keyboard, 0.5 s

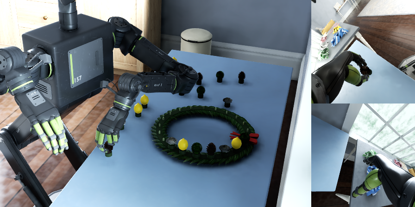R -268 699 1029, 0 100 0, 78 0 -63, 96, tips 15 -12 123, 21 106 124, 4 106 125, -13 107 122, -28 104 102. L -144 925 1322, 1 100 0, 59 0 81, 26, tips 15 -27 124, 24 -68 125, 6 -67 125, -9 -40 60, -21 -39 55. Base. Camera 1775, 1 50 87, 100 -2 0

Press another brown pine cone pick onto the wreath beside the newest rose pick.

L> d1 r13 w1 x15 ring -1 -2 -2 little 0 -1 -2
